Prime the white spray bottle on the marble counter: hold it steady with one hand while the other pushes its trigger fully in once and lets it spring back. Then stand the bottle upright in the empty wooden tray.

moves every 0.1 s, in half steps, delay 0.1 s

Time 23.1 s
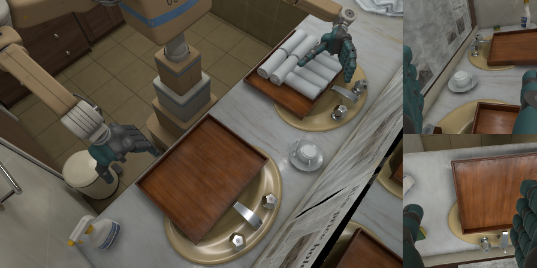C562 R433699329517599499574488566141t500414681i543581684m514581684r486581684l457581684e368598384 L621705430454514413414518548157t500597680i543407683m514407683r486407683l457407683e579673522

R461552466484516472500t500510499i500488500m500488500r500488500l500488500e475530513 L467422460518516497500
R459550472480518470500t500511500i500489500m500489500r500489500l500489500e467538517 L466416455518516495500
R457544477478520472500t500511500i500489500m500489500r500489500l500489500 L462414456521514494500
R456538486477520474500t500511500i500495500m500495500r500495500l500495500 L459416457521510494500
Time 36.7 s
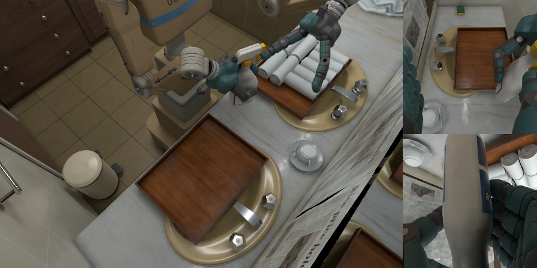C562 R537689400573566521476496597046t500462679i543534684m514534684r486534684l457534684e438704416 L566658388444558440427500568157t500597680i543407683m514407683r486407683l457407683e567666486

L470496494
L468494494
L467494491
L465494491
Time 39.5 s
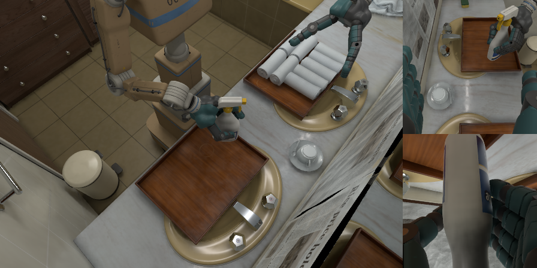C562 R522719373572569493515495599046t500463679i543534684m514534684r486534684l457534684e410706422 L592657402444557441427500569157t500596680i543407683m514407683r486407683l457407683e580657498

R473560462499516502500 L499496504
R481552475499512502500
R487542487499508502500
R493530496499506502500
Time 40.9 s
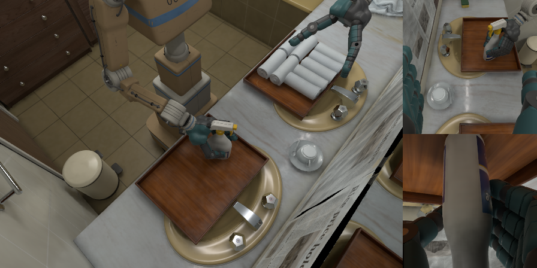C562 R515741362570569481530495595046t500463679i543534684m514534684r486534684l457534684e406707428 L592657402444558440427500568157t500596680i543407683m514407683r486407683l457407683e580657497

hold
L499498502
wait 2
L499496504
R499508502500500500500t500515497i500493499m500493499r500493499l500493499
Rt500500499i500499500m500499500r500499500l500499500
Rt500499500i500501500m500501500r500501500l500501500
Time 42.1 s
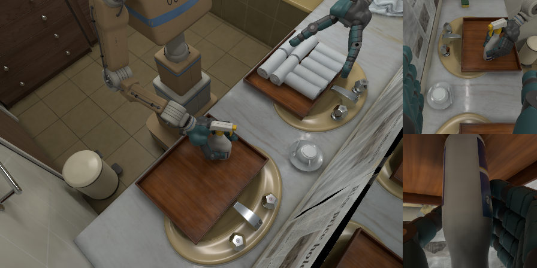C562 R515742361570569481530495595051t500460679i543536684m514536684r486536684l457536684e406707428 L592657402444558441427500568157t500596680i543407683m514407683r486407683l457407683e580657497

Rt500483501i500514500m500515500r500514500l500514500
Rt500485501i500513500r500513500l500513500
Rt500490501
Rt500495500
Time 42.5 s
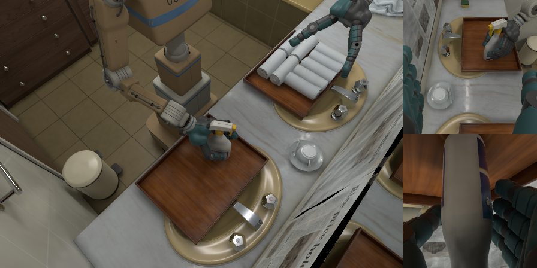C562 R515742362570569481530495595073t500449680i543548684m514548684r486548684l457548684e406707428 L592657402444558440427500568157t500596680i543407683m514407683r486407683l457407683e580657497

Rt500498500
hold
hold
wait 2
R474492508t500494500i500506500m500506500r500506500l500506500
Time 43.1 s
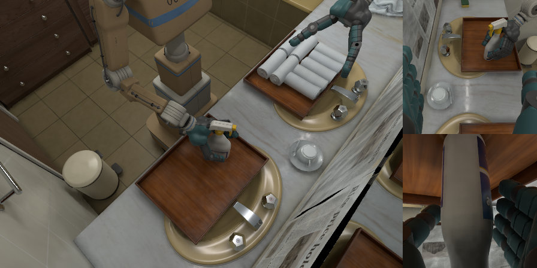C562 R515742362570569481530495595081t500445681i543552684m514552684r486552684l457552684e406707428 L592657402444558440427500568157t500596680i543407683m514407683r486407683l457407683e580657497

R447486514500500500500t500489500i500512500m500512500r500512500l500512500
R423478517501500498500t500486500i500514500m500514500r500514500l500514500
R412472520499500496500
R407466520497500495500
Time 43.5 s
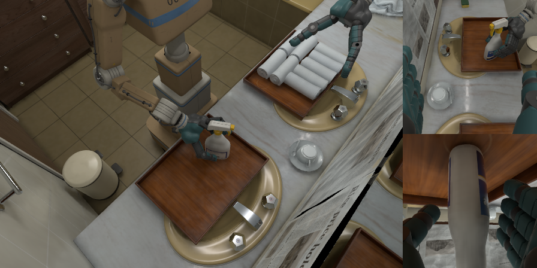C562 R505740364570569481530495595097t500438681i543561684m514561684r486561684l457561684e394704429 L592657402444557441427500569157t500596680i543407683m514407683r486407683l457407683e580657497

R409462521498500493500
R412460520497500491500
R413462520497500491500
R427468518498500493500
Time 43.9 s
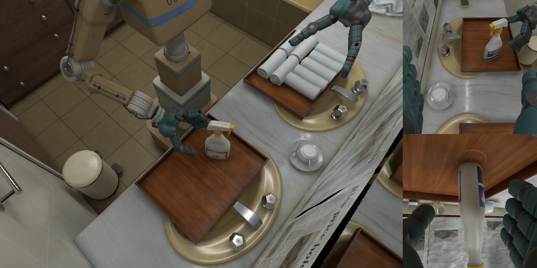C562 R485732368573565481530494595109t500431681i543566684m514566684r486566684l457566684e367689428 L592657402444558441427500569157t500596680i543407683m514407683r486407683l457407683e580656497

R447474514497500495500
R470484509
R491492503499500497500
hold
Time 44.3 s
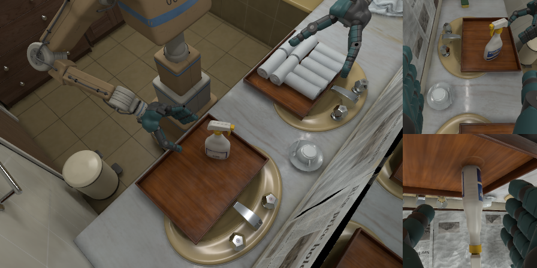C562 R473727371576562480530494595109t500431681i543566684m514566684r486566684l457566684e352671426 L592657402444558441427500569157t500596680i543407683m514407683r486407683l457407683e580656497

hold
hold
R499496504
hold
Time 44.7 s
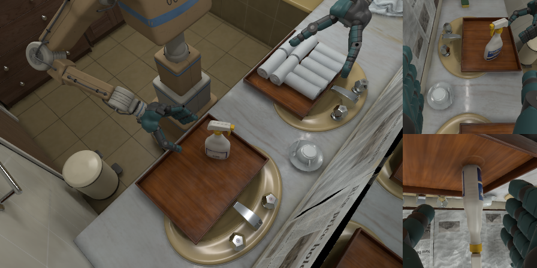C562 R473727371576562480530494595109t500431681i543566684m514566684r486566684l457566684e352671426 L592657402444558441427500568157t500596680i543407683m514407683r486407683l457407683e580656497

hold
hold
hold
hold
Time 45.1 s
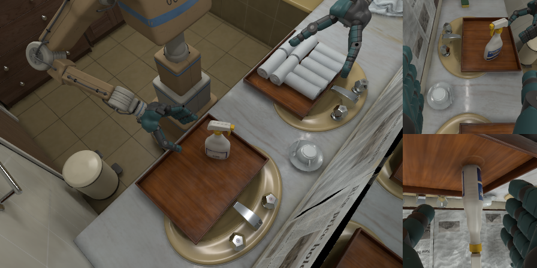C562 R473727371576562480530494595109t500431681i543566684m514566684r486566684l457566684e352671426 L592657402444558441427500568157t500596680i543407683m514407683r486407683l457407683e580656497

hold
hold
hold
hold
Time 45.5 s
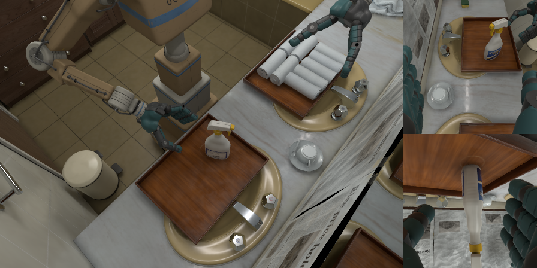C562 R473727371576562480530494595109t500431681i543566684m514566684r486566684l457566684e352671426 L592657402444558441427500568157t500596680i543407683m514407683r486407683l457407683e580656497

done
